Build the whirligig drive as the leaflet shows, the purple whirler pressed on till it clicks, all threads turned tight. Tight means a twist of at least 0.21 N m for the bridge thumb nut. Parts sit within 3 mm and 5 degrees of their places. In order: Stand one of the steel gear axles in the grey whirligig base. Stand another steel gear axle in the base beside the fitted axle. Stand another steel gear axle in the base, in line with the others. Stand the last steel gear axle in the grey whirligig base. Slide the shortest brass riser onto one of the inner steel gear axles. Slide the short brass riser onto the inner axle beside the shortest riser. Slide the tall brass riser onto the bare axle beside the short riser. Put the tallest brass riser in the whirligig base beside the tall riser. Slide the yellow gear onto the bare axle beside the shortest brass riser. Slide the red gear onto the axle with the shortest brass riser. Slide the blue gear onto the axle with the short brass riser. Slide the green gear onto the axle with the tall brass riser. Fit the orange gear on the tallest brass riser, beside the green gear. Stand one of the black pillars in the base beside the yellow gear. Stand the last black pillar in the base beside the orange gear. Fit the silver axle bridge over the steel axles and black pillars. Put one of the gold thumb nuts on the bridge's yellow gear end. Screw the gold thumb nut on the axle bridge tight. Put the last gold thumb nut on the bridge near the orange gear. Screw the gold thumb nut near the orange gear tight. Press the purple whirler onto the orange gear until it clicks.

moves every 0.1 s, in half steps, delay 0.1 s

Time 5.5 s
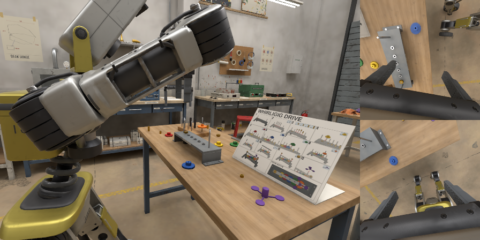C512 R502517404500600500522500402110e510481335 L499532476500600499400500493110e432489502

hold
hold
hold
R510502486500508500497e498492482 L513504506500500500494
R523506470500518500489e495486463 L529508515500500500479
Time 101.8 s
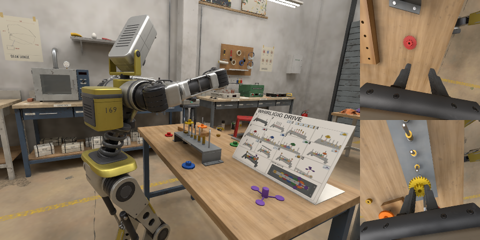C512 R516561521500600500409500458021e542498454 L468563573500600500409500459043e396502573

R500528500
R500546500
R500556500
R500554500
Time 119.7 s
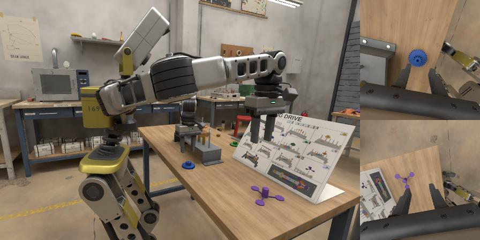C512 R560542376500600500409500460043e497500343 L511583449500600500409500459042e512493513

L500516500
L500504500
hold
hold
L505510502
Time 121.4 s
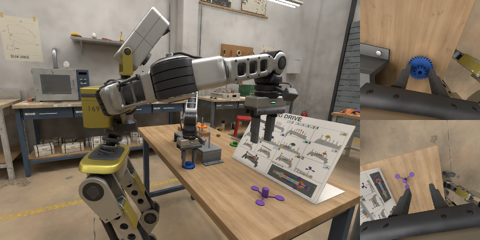C512 R560542376500600500409500460043e497500343 L513598450500600500409500459039e515503510

L500500500500500500476
hold
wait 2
L500482500
L501460502
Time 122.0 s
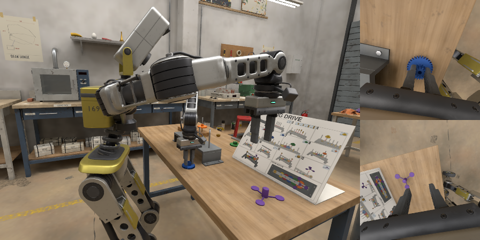C512 R560542376500600500409500460043e497500343 L513597450500600500409500459020e515503510

L502432512e486450526
L504410528
L507404555
L510410579
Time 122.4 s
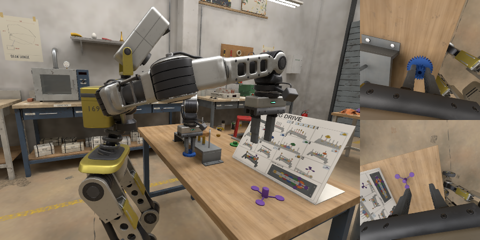C512 R560542376500600500409500460043e497500343 L514581454500600500409500459020e512493516

L512424598
L512436609
L514440614
L516442615e423492600
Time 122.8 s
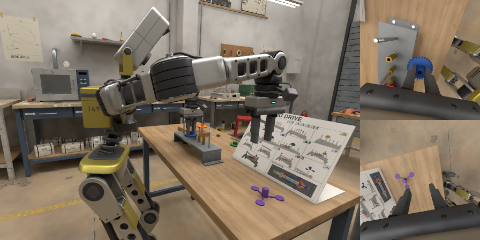C512 R560542376500600500409500460043e497500343 L516565476500600499409500459020e502486539

L515442613e420498591
L513446612e420510580
L513460608e428518566
L512476593
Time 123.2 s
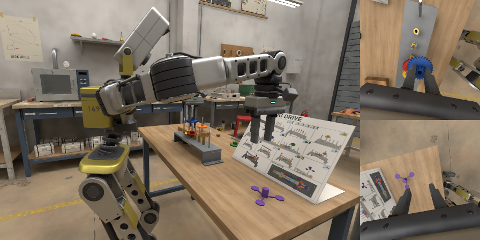C512 R560543376500600500409500460043e497500343 L519553500500600499409500459020e484486560

L509504561
L505526526
L503522508
hold
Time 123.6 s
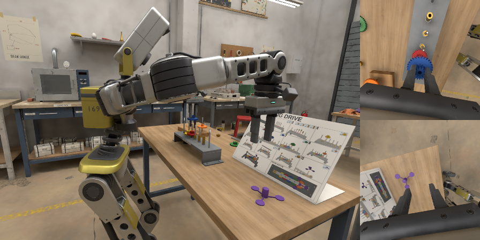C512 R560542376500600500409500460043e497500343 L521554511500600500409500459020e476491568

hold
hold
L506502487
L512504474
L517506464500498500500
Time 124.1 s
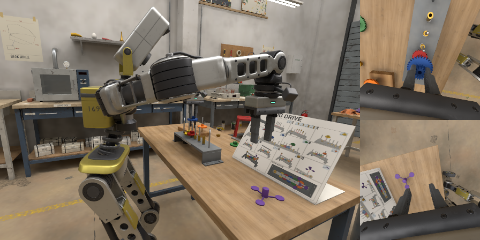C512 R560542376500600500409500460043e497500343 L521554510500600500409500459020e477491567

L517508460
L513514470
L507520483
L502520495
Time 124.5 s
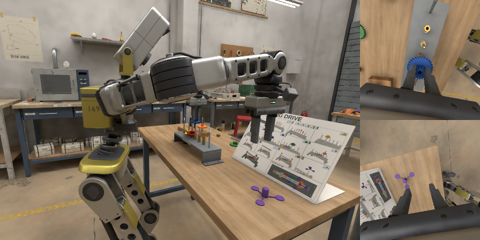C512 R560542376500600500409500460043e497500343 L524556503500600500409500458020e484489561

L502518499
L500516500
L500514500
L500508500
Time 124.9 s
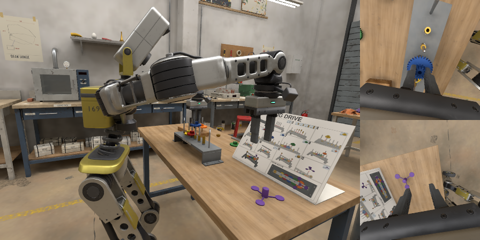C512 R560542376500600500409500459043e497500343 L525561502500600500409500458020e486490561

hold
L500500500
hold
L500502500
L500514500e503498497
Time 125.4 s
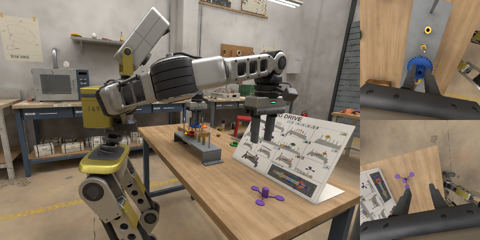C512 R560542376500600500409500460043e497500343 L525562502500600500409500458020e486491561

L500530500
L500544500
L500550500
L500540500
